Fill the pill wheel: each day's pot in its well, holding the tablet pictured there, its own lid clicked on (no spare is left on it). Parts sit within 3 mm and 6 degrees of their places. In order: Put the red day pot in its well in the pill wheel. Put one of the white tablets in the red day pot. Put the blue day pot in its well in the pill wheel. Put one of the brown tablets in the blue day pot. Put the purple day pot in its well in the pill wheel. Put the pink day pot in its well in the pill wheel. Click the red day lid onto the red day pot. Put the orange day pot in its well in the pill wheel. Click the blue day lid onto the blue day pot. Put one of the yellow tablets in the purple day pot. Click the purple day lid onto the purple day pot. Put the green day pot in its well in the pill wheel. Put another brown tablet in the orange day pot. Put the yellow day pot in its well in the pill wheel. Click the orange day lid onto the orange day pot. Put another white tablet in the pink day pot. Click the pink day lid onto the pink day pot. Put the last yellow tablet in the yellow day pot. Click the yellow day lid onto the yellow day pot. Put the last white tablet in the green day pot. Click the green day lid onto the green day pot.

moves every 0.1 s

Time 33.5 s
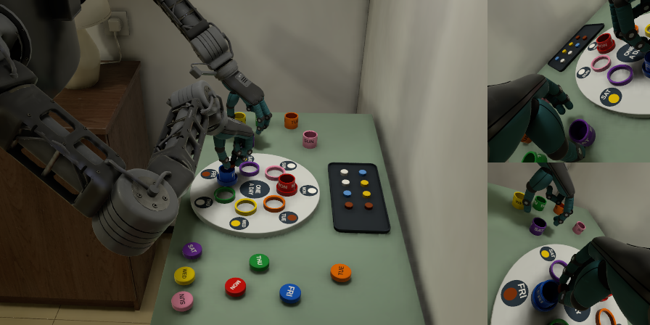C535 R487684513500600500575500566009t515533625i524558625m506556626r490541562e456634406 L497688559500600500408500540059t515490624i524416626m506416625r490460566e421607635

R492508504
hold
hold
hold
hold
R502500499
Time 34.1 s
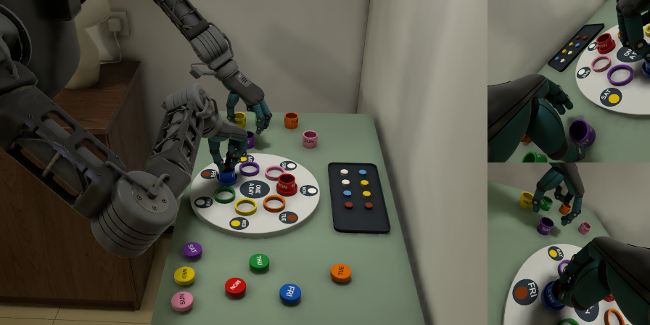C535 R485686514500600500575500566009t515533625i524558625m506556626r490541562e455635407 L497688558500600500408500540059t515490624i524416626m506416625r490460566e421607635

hold
R502500499
hold
hold
hold
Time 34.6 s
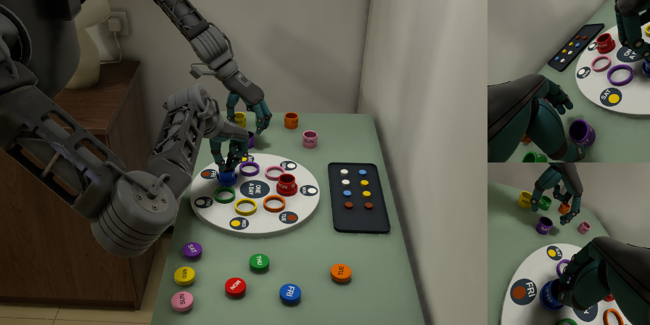C535 R485686514500600500575500566009t515533625i524558625m506556626r490541562e455635407 L497688558500600500408500540059t515490624i524416626m506416625r490460566e421607635

Rt501502499i499498499m500499499 L500508500t500495500i500505500m500505500
R499500500t500501500i500499500m500499500 L500516500
Rt500498500i500502500m500502500 L500519500t500495500i500505500m500505500e504507497
Rt500496500i500505500m500505500 L500516500t500496500i500505500m500505500
Rt500490500i501511500m500513500r500500501 L501508500t500496500i500505500m500505500
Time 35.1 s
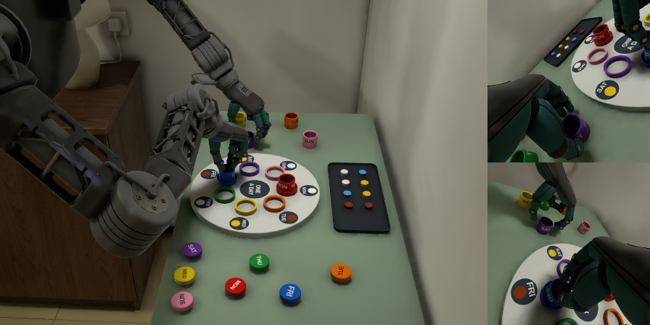C535 R485686514500600500575500566016t515530625i524561625m506559625r490541562e455635407 L497695558500600500408500540047t515484624i524423626m506423625r490460566e422610634

R501500500t500480499i500518500m500524499r500499502 Lt500496500i500505500m500505500
R503495499t500481499i500520500m500520500r500499503 L500500501t500496500i500506500m500505500
R507489498i499515500m500516500 Lt500496500i500506500m500505500
R518489495e507489497 Lt500496500i500506500m500505500
R527493493r500500501e508487497 Lt500496500i500506500m500505500
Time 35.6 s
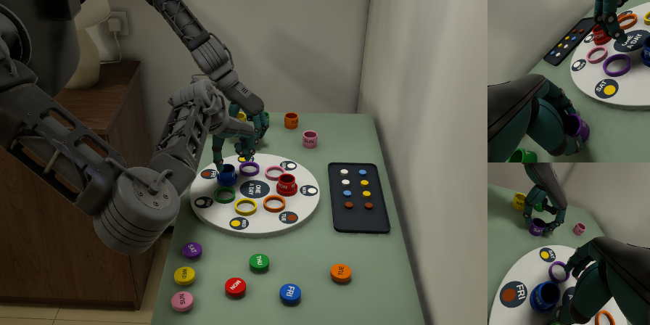C535 R490683512500600500575500566059t515509624i524583625m506584625r490540565e457632406 L497695559500600500408500540034t515480624i524431626m506431626r490460566e422610633

R527496494m500501500 Lt500501500i500501500m500505500
R520498495 Lt500498500i500502500m500501500
R510500498 L499495500t500493499i500503499m500502499r500500499
L499489500t500491499i500504499m500501499r500500497
L500483500m500503499
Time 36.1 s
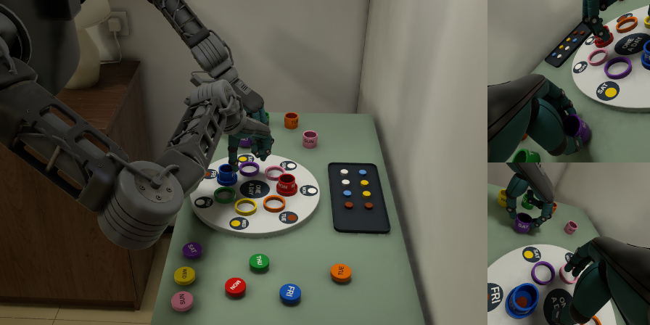C535 R497682511500600500575500566060t515509624i524584625m506584625r490540566e459629405 L497692559500600500408500540032t515479625i524432626m506432626r490460564e422609634

L500481500t501493499i499504499r500500497
L501487500r500500497
L500495500r500499498
Lr500499498
hold
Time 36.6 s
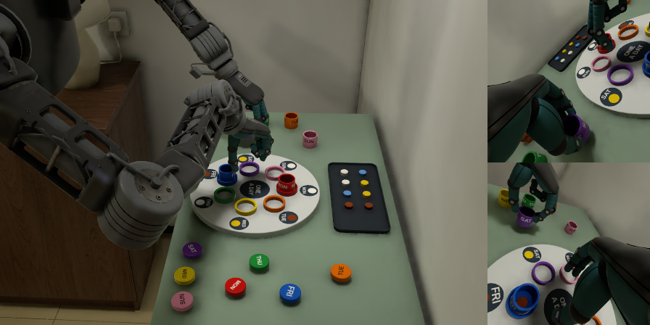C535 R497682511500600500575500566060t515509624i524584625m506584625r490540566e459630405 L497688559500600500408500540032t515479625i524433626m506432626r490459560e421606635

R500500500500499499500 Lt501493499r500499499
R498500502500493499500 Lr500499499
R496501505500488500500 Lt501492499
R493501509500485500500 Li500505499r500500499
R490501513500484500500 Lm500504499
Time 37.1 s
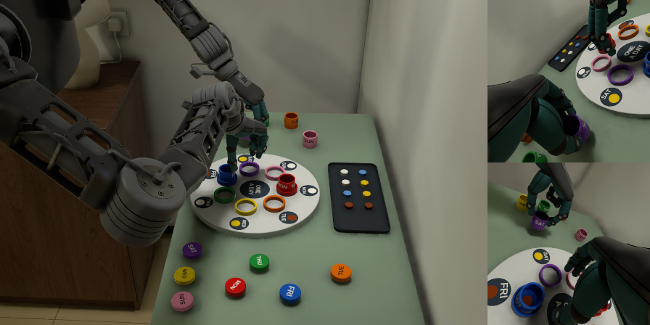C535 R495682514500600500562500578060t515509624i524584625m506584625r490540566e459628405 L497688559500600500408500540032t515479625i524433626m506432626r490458559e421606635

R487502516500484500500
R486503517500484500500 Li499505499
R487503516500484500500
R489501515500484500500 Lr500499499
R492501511500487501500 Lt501491498
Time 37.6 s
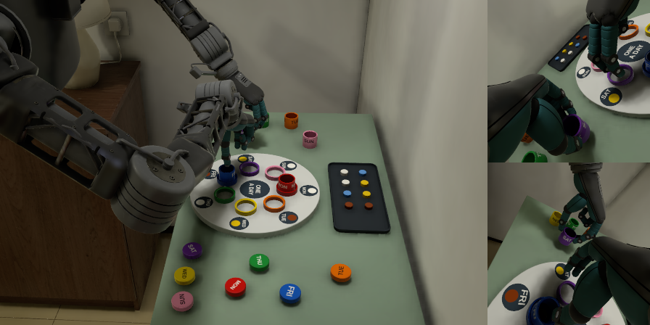C535 R488684522501600500537500593060t515509624i524584625m506584625r490540566e463626410 L497688559500600500408500540032t515479625i524433626m506432626r490458558e421606635

R494503507500491501500
R497510503e502500504
R499519501500498500500e499504503
R500520500e497507503
R499517500e496507502
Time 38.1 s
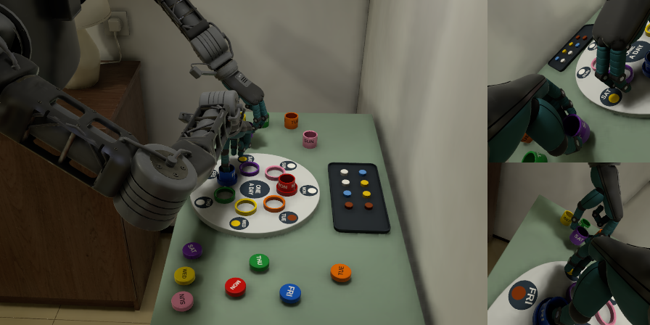C535 R487691523500600500531500595060t515509624i524584625m506584625r490540566e463627413 L497688559500600500408500540031t515479624i524433626m506432626r490457558e421606635

R500511500
R500505500
R501502500t500501501
R501502501
R502502501t500502501
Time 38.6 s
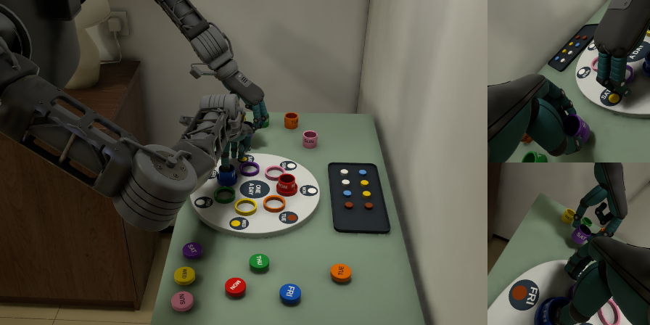C535 R487692524500600500531501595062t515507624i524584625m506584625r490540566e463628414 L497688559500600500408500540031t515479624i524433626m506432626r490457558e421606635

R503503502t500503500
Rt499504500
R501501500t498506500
R500497499
R500490500t499505500
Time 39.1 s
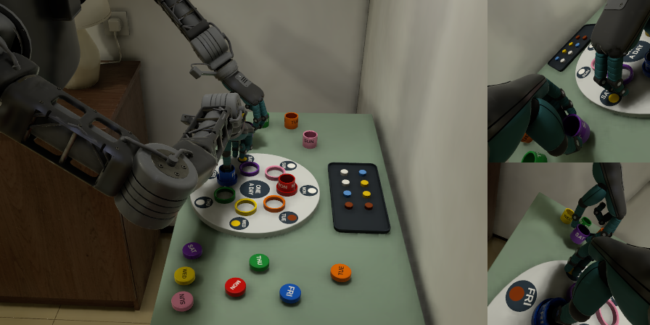C535 R488691524500600499531501595059t515511625i524584625m506584625r490540566e463628414 L497688559500600500408500540031t515479624i524433626m506432626r490457558e421606635

R500479500t500501500
R502473499t500499500
R510480492t500498500
R516490486
R516497486
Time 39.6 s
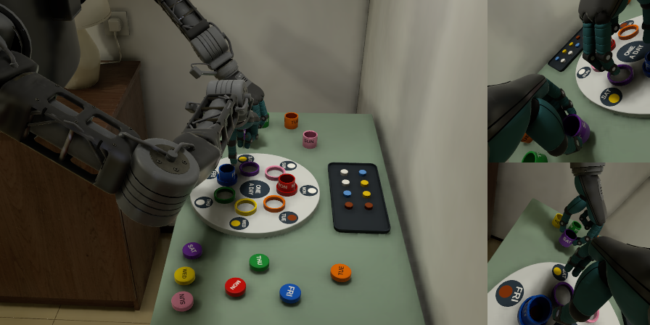C535 R492682520500600500531500595059t514510625i524584625m506584625r490540566e464623411 L497688559500600500408500540031t515479624i524433626m506432626r490457558e421606635

R513498490
R507499495
R502499498
hold
hold
R499501491500505500500 L501496494500501500500
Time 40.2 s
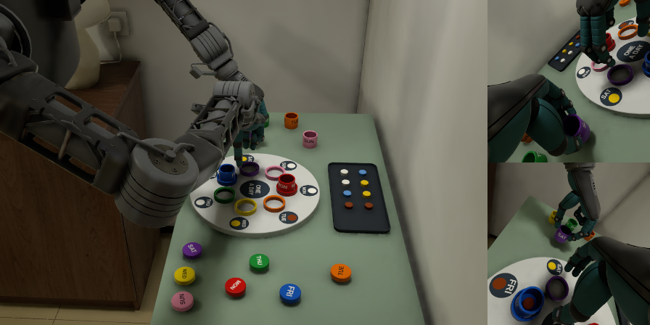C535 R495682518500600500531500595059t514510625i524584625m506584625r490540566e464622409 L497688559500600500408500540031t515479624i524433626m506432626r490457558e421606635

R499503480500511500500e492501481 L501492487500502500500
R499505464500513500500e486500469 L501492473500502500500
R498505455500513500500 L502495462500502500500
R498505448500513500500 L502497454500503500500
R497506446500512500500 L502499452500503500500
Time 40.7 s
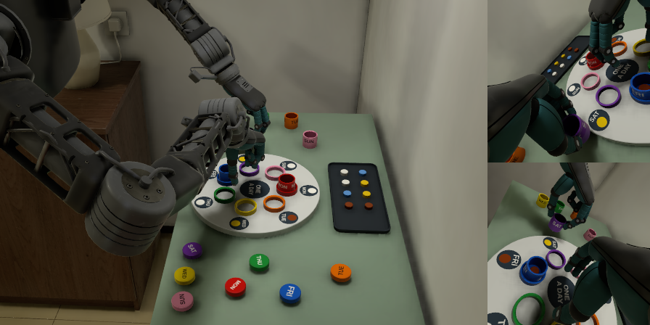C535 R494684503500600500549500587059t514510625i524584625m506584625r490540566e456623393 L497685546500600500410500543031t515479624i524433626m506432626r490457558e428616630

R498506446500512500500 L503500454500503499500
R498506447500513500500 L502502457
R498506447500513500500e469490465 L502504468500502500500
R497506447500513500500e469487467 L501506480
R498506447500512500500 L501504491500501500500
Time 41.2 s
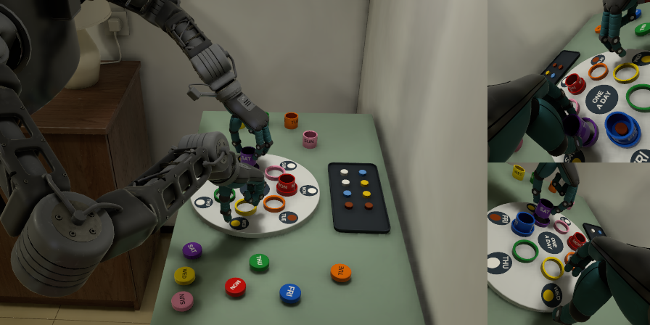C535 R493687475500600500567499574059t514510625i524584625m506584625r490540566e439619373 L498686525500600500412500547031t515479624i524433626m506432626r490457558e436630618

R497506447499512501500
R498505447499513501500
R498505447500513500500
R498506448500512500500
R498506451500512500500
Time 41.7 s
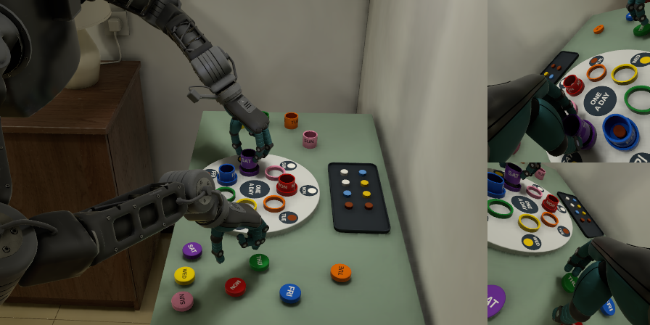C535 R491690444500600500584500555059t514510625i524584625m506584625r490540566e422611361 L498687524500600500412500547031t515479624i524433626m506432626r490457558e437630618

R499504461500510500500
R499503473499507500500
R499502486499504500500
hold
R500500500
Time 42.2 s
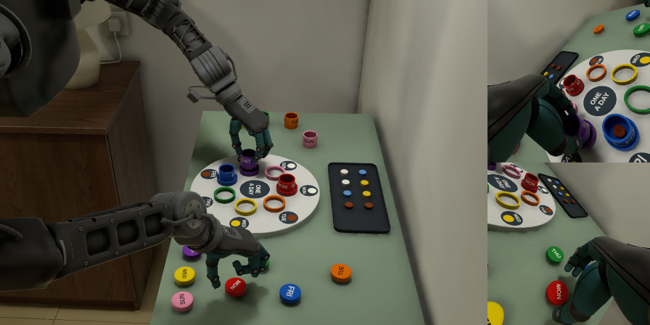C535 R491691432500600500589500545059t514510625i524584625m506584625r490540566e414607357 L498687524500600500412500547031t515479624i524433626m506432626r490457558e437630618

hold
L500501500t502490498i499506498m500505498
L500503500t503485497i498508498m500507497
L500505500t502484497r500500499
L500507500
L500508500
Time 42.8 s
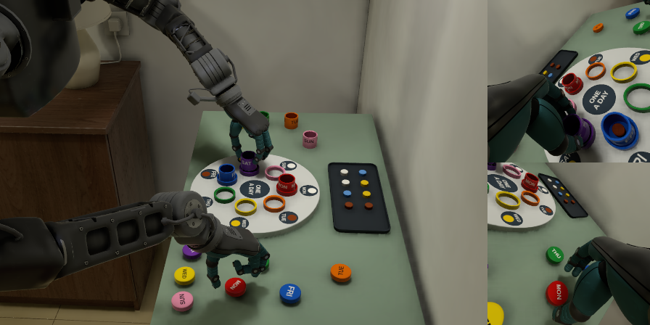C535 R491691432500600500589500545059t514510625i524584625m506584625r490540566e415607357 L498689524500600500412500547031t516478624i523433626m506433625r490457557e436631617

L500508500
L500506500
hold
L500501500
hold
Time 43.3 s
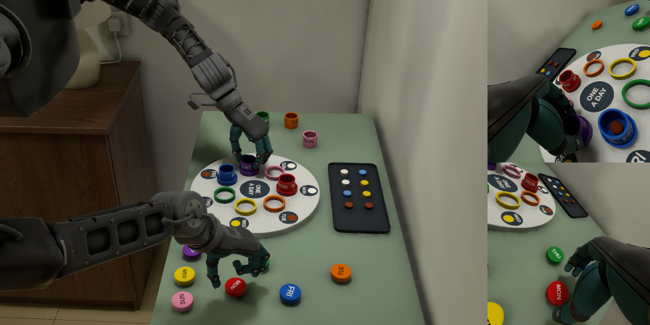C535 R491691432500600500589500545059t514510625i524584625m506584625r490540566e415607357 L498691524500600500412500547031t516478624i523433626m506433625r490457557e436632617

hold
Lt500488498i499507499m500505499r500500499
Lt500496500i500502500m500502500r500500499
Lt500501500i500499500m500499500r500500501
Lt500503500i500497500m500497500r500500501
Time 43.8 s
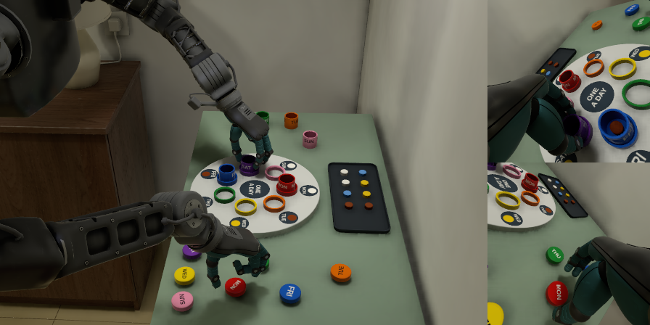C535 R491691432500600500589500545059t514510625i524584625m506584625r490540566e415607357 L498691524500600500412500547033t516480625i524432626m506432626r490457556e436632617

Lt500505499i500495499m500495499
Lt500514499i500483499m500483499r500501504
Lt500510500i500486500m500486500r500501505
Lt499506500m500491500r500501505
Lt499500500i500498500r500501505
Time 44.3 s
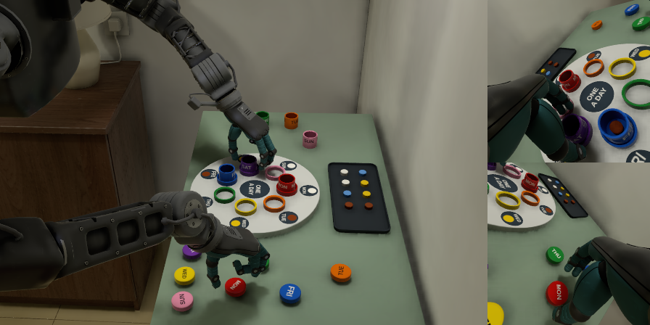C535 R491691432500600500589500545059t514510625i524584625m506584625r490540566e415607357 L498691524500600500412500547060t516491624i524416626m506416625r490458561e436632617

Lr500501504
Lr500501503
hold
L501499501
L504493503
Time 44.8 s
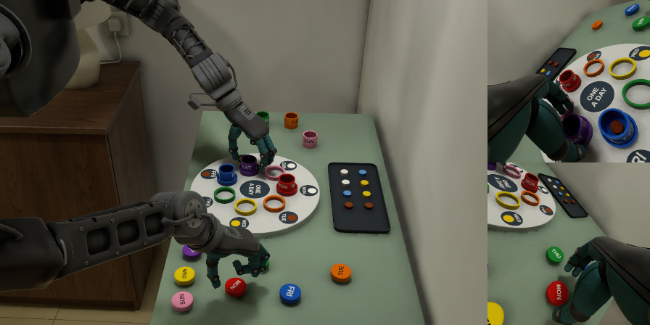C535 R491691432500600500589500545059t514510625i524584625m506584625r490540566e415607357 L498691524500600500412500547059t515490624i524416625m506416625r490460566e436632617

L510487508
L522487519500498500500
L533491529500496500500e505483509
L539495535500495500500
L542497536500494500500
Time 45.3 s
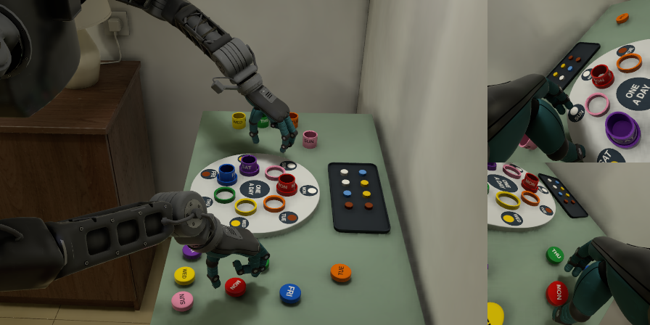C535 R491691432500600500589500545059t514510625i524584625m506584625r490540566e415607357 L513686537500600500409500542059t515490624i524416625m506416625r490460566e438625620

L542500537500494500500
L541501536500495500500
L541501536501495500500
L539502534501495500500
L530504526500496500500
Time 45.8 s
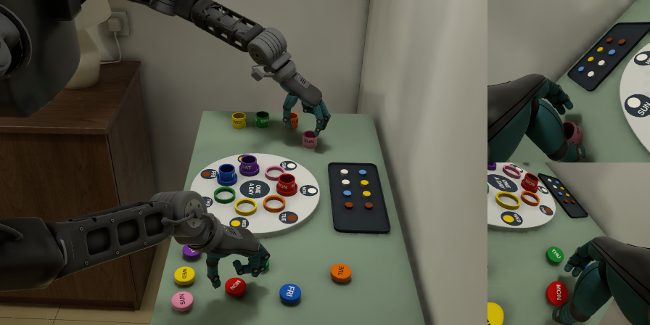C535 R491691432500600500589500545059t514510625i524584625m506584625r490540566e415607357 L534686555499600500406499534059t515490624i524416625m506416625r490460566e441622620

L519506517500497499500
L509505508
L503502503
hold
hold
L499508500t500494500i500505500m500505500
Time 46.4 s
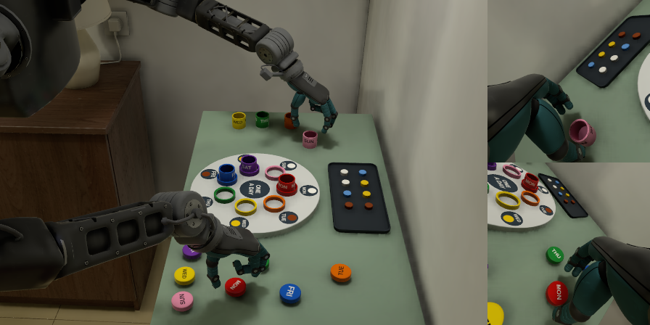C535 R491691432500600500589500545059t514510625i524584625m506584625r490540566e415607357 L538688559500600500405500532059t515490624i524416625m506416625r490460566e443623619

L499515500
L499518499i500505500m500505500
L500515500t500496500i500505500m500505500
L500509500t500496500i500505500m500505500
Li500505500m500504500
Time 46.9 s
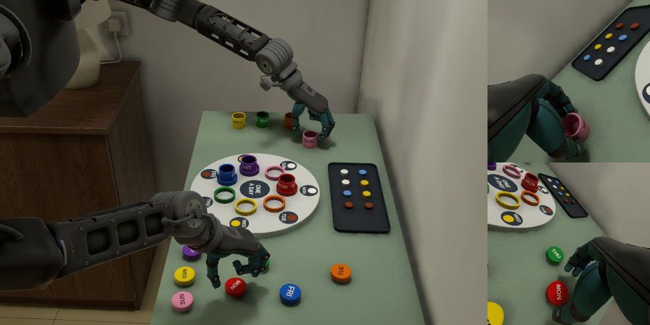C535 R491691432500600500589500545059t514510625i524584625m506584625r490540566e415607357 L538695559500600500405500532046t515484624i524423625m506423625r490460566e442625618

Lt500497500i500505500m500504500
Lt500496500i500505500m500504500
Li500505500m500504500
Lt500496500i500505500m500504500
Lt500500501i500505500m500504500
